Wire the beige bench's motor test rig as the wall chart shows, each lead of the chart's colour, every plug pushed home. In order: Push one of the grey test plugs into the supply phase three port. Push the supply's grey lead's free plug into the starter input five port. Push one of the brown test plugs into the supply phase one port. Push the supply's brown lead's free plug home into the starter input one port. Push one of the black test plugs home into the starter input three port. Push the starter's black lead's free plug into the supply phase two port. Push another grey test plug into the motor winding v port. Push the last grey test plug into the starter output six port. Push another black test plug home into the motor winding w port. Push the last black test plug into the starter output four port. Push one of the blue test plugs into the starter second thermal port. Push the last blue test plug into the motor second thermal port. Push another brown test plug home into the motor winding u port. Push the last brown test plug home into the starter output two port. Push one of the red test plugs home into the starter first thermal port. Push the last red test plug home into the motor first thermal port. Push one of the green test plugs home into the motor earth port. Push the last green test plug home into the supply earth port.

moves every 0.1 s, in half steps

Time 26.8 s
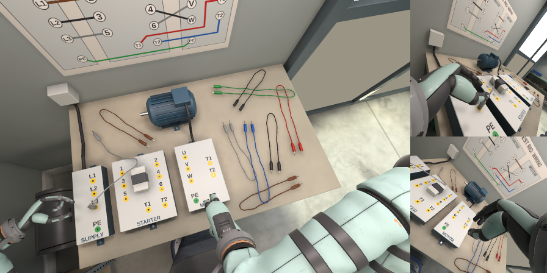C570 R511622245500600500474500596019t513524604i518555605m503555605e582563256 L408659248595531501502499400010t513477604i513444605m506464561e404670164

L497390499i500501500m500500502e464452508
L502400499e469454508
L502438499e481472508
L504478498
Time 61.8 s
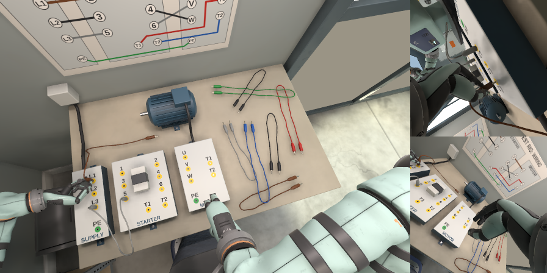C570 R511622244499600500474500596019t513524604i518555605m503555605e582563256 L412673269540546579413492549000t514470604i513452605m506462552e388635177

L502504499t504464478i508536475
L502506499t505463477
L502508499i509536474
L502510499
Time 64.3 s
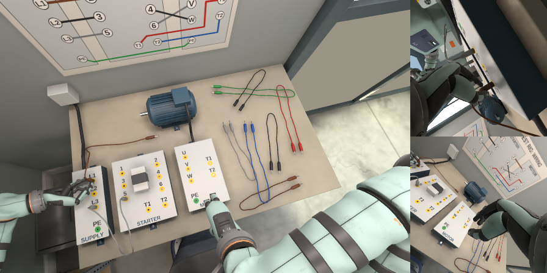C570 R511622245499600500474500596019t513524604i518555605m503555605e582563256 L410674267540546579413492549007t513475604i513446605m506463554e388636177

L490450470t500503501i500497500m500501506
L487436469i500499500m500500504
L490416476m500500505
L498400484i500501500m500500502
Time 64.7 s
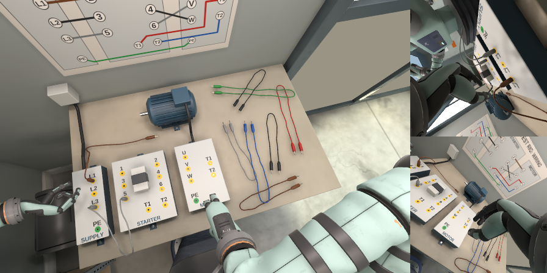C570 R511622244500600500474500596019t513524604i518555605m503555605e582563256 L407659262540546579413492548010t513477605i513444605m506464560e387626170

L501394493m500500502
L503400497m500500502
L504438498
L502478499
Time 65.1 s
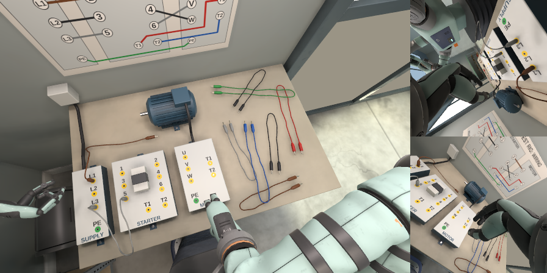C570 R511622244499600500474500596019t513524604i518555605m503555605e582563256 L408642261540546579413492549010t513476605i513444605m506464562e387618169

hold
hold
hold
hold
hold
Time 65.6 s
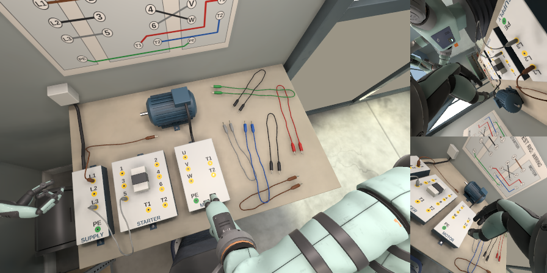C570 R511622244499600500474500596019t513524604i518555605m503555605e582563256 L407642261540546579413492549010t513476605i513444605m506464562e387618169

L505494502501498497500
L510488513503494492500
L516478528507490484500e500510511
L520466544507484475500e501510517
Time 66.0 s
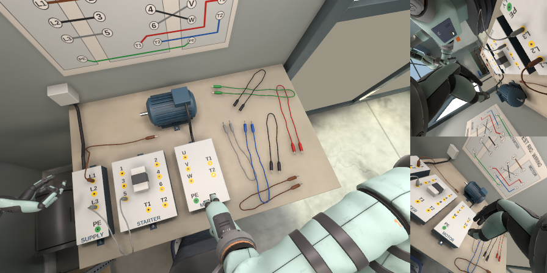C570 R511622244500600500474500596019t513524604i518555605m503555605e582563256 L409639266539540583410499543010t513476605i513444605m506464562e387619170

L523458557507476465500e500514526
L522448571505470455500e501518530
L521440582501466445500e503516538
L517436588496462437500e504514542
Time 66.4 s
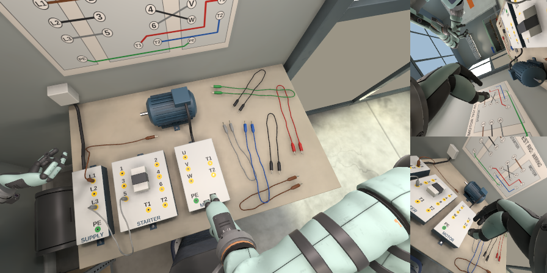C570 R511622244500600500474500596019t513524604i518555605m503555605e582563256 L413628284531526592408532522010t513476605i513444605m506464562e387622177

L510440593486458428500e506514545
L505450597476458421500e509510548
L503468598466458417500e512508556
L508488594454462415500e515504557
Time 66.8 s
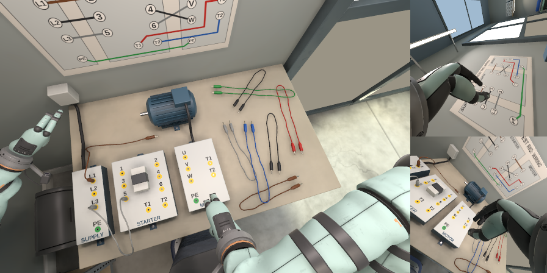C570 R511622245499600500474500596019t513524604i518555605m503555605e582563256 L413619306519532593442580484010t513476605i513444605m506464562e389623188

L519512588444466415500e518502560
L532534578435470421500e521498561
L548550560429476427500
L564562541426482435500
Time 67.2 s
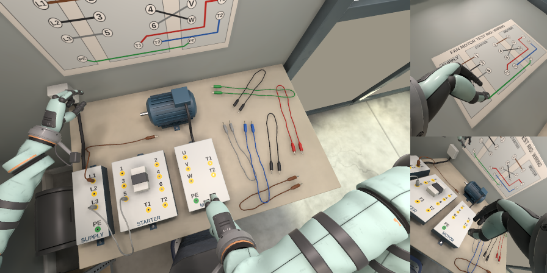C570 R511622245500600500474500596019t513524604i518555605m503555605e582563256 L422630321529562573499577436010t513476605i513444605m506464562e393622201

L576564521425486444500e526482554
L583562503427490454500
L583554487433494463500
L575544478439496473500
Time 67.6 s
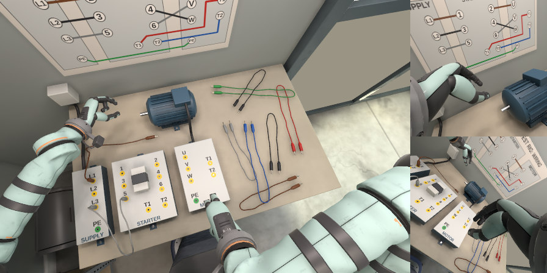C570 R511622245499600500474500596019t513524604i518555605m503555605e582563256 L439644320550578537524529407010t513476605i513444605m506464562e398618211

L565532473449500482500
L551522472460500486500
L537514479473500492500
L521506487486500497500
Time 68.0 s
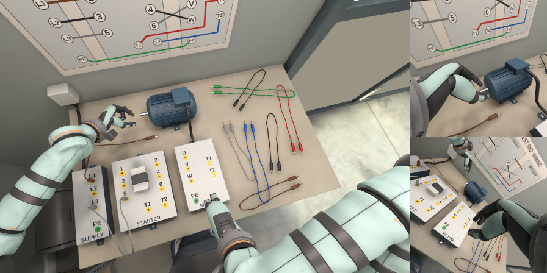C570 R511622245499600500474500596019t513524604i518555605m503555605e582563256 L449649315557580516525502403010t513476605i513444605m506464562e402615216

L508500494493502499500
hold
L501496497
hold
L501502497
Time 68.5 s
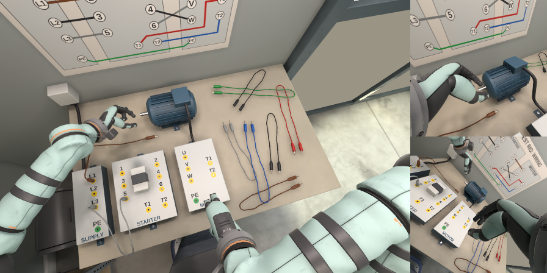C570 R511622245499600500474500596019t513524604i518555605m503555605e582563256 L450649314558580514525499403010t513476605i513444605m506464562e402615216

L502528499e502510504
L502556499
L500576500503498501500
L499586498
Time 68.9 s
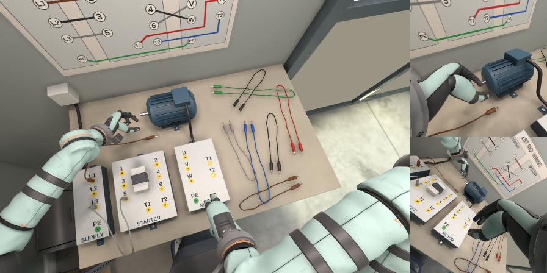C570 R511622245499600500474500596019t513524604i518555605m503555605e582563256 L450661315557581515525500403010t513476605i513444605m506464562e402620217

L500584496
L503576497
L502564499
L502554499
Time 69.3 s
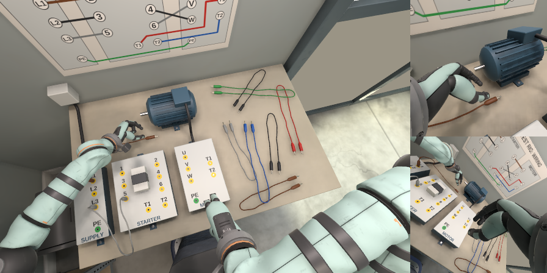C570 R511622244499600500474500596019t513524604i518555605m503555605e582563256 L449679314557580515525500403010t513476605i513444605m506464562e403630217

L501544497
L501534497
L502516499
hold
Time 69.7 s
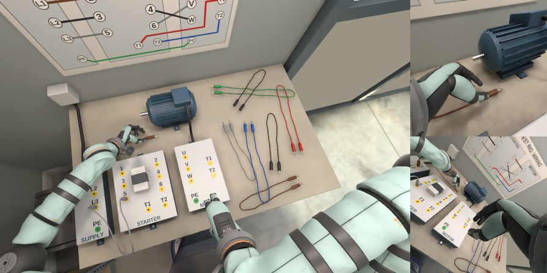C570 R511622245499600500474500596019t513524604i518555605m503555605e582563256 L449687315557580515525500403010t513476605i513444605m506464562e405634218

L503496497
L503496497
hold
hold
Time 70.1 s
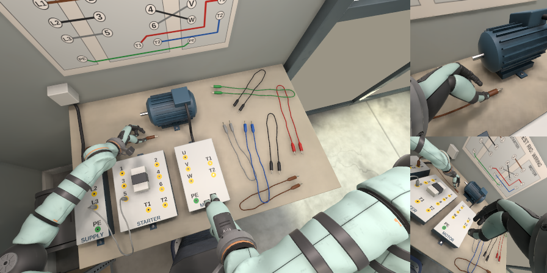C570 R511622245499600500474500596019t513524604i518555605m503555605e582563256 L449687314557581515525501403010t513476605i513444605m506464562e405634218

L508508499
L513518499
L513520499499500498500
L511516500
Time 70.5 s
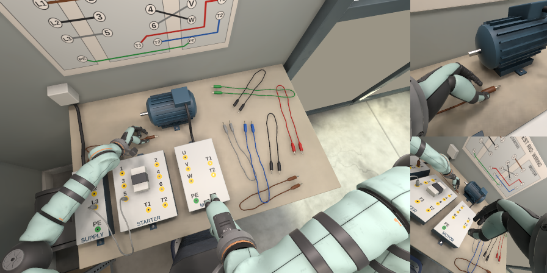C570 R511622245499600500474500596019t513524604i518555605m503555605e582563256 L451691315558580515525500403010t513476605i513444605m506464562e406637218

L510514498
L508510499
hold
L504498498t499500499
Lt499496499i500502500
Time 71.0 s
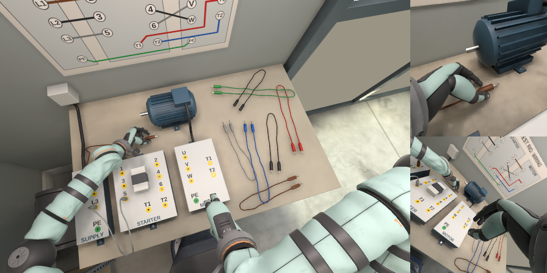C570 R511622244499600500474500596019t513524604i518555605m503555605e582563256 L452693315558580515525500403009t514476605i513444605m506464562e407638219

Lt499494499i500504500
Lt499495500i500504500
L501498497t499496500i500504500
Lt499497500i500505500
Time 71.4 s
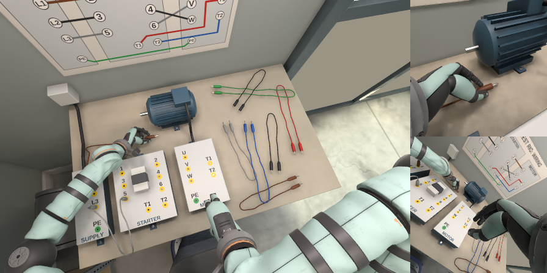C570 R511622245499600500474500596019t513524604i518555605m503555605e582563256 L452693315558580515525500403003t514472604i513448605m506464562e407638219

Lt499496500i500505500
Lt500495498i501506498
Lt501484494i503516493m500500498
Lt503474487i505524487m500500497
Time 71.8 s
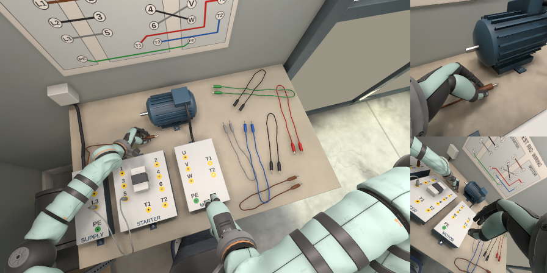C570 R511622245499600500474500596019t513524604i518555605m503555605e582563256 L452693315558580515525500403001t514471604i513451605m506464562e407639219

Lt503472486i505525486
Lt502475488i504523489m500500497
Lt501483494i503516494m500500497
Lt500488496i502511496
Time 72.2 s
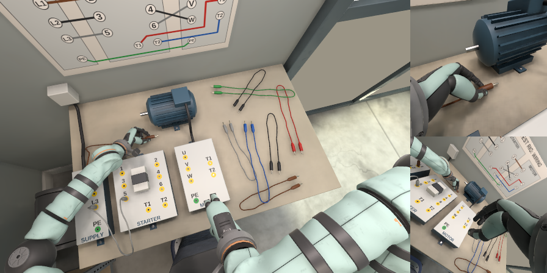C570 R511622245499600500474500596019t513524604i518555605m503555605e582563256 L452693315558580515525500403000t514469604i514450605m506464558e407639219

Lm500500497
Li501513495
Lm500500497
hold
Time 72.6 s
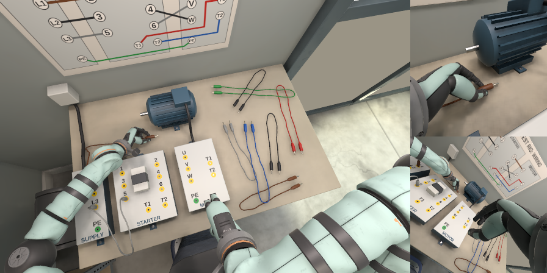C570 R511622245499600500474500596019t513524604i518555605m503555605e582563256 L452693315558580515525500403000t514470604i514450605m506464555e407639219

hold
L503486497
L503472497m500499499e499482503
L501460497e496474502
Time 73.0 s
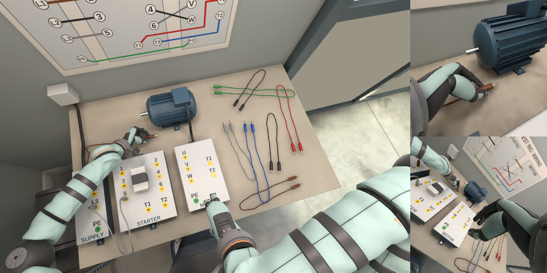C570 R511622245499600500474500596019t513524604i518555605m503555605e582563256 L452691315558580515525500403001t513470604i513450605m506463553e406637219

L501454497500504504500
L505446496498514512500
L502438495497526519500
L501432491497534525500
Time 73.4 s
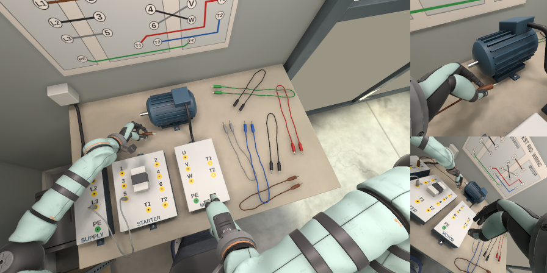C570 R511622245499600500474500596019t513524604i518555605m503555605e582563256 L452680314552585508515500401001t513470604i513450605m506463553e406629220

L502426488498540531500t501486495i502514495
L502424488500542532500t502483493i503517493
L501424487503544533500t502481492i503519492
L500426485505544534500t503478490i504522490
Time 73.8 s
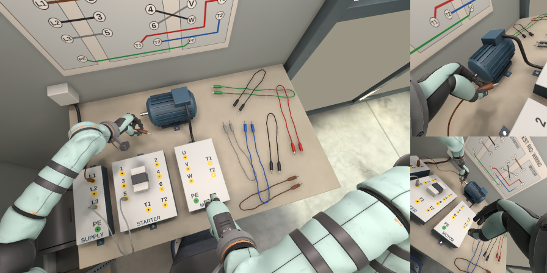C570 R511622245499600500474500596019t513524604i518555605m503555605e582563256 L451664312531595495483501401000t513469604i516450605m506463553e407620222

L500430485509544533500t503476489i502525487
L499432483511544532500t505479491i498522489
L498436479513544531500t507486495i500515493m500499499
L498438473517544530500t507489496i500512495
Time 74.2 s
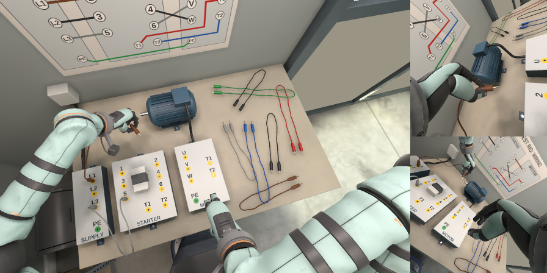C570 R511622245499600500474500596019t513524604i518555605m503555605e582563256 L450650308504600498451500413000t511469604i514451605m506462553e407612222

L495442467520544527500t506488496
L490448461521544526500t504485494i502515494
L486456454523544525500t501482493i503517493m500500501
L482470445526544522500t500479491i504520491e464496450
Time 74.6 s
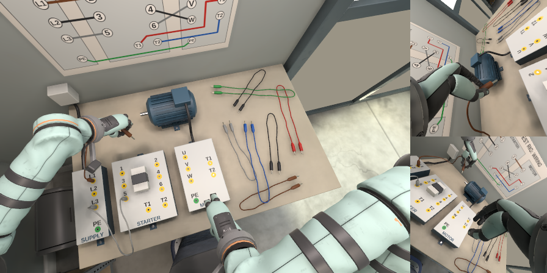C570 R511622245499600500474500596019t513524604i518555605m503555605e582563256 L447639301486598517424500435001t517470604i513450605m506462552e402609215

L479484439527544519500t500477489i504522489e460504439
L478500436528544516500t500475488i505525487
L478514436529546514500t501474487i506526486
L478528440531544511500
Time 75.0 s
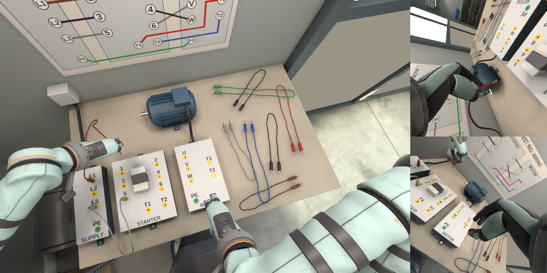C570 R511622244499600500474500596019t513524604i518555605m503555605e582563256 L442638288484588544406500465000t516469604i513451605m506462553e393612200

L478540446532544509500
L481554454530544505500
L485562463531544502500
L488566470530542501500t500477489i505524488
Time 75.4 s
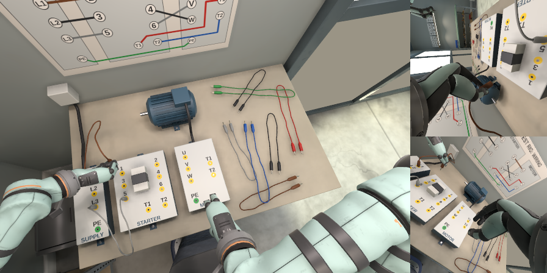C570 R511622244499600500474500596019t513524604i518555605m503555605e582563256 L438649278499574567400500498000t516469604i513451605m506462553e388621184

L488568477530540499500t498485494i503517493m500500499
L491564484525532498500t497490496i502512495
L496558491519522499500
L500550496511514500500t498488496e507542497
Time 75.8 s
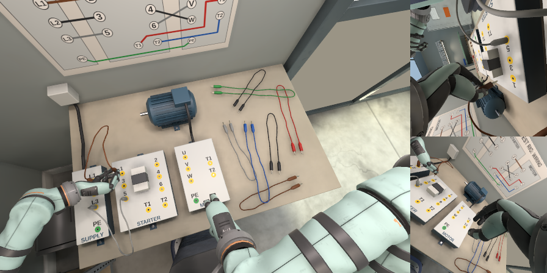C570 R511622245499600500474500596019t513524604i518555605m503555605e582563256 L436664275518560578402500522001t515470604i513450605m506462552e388636178

L503540497i502512496m500500501
L504520498
hold
hold
